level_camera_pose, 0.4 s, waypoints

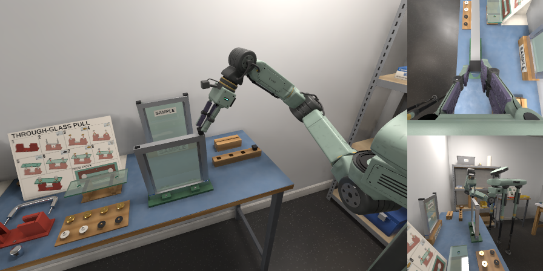R -22 319 595, -55 82 -16, -27 0 96, 23. Base. Camera 616, -4 52 85, 100 8 0
R494580399445582484473500596023 B500500500

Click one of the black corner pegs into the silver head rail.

R494582399445582484472500596001
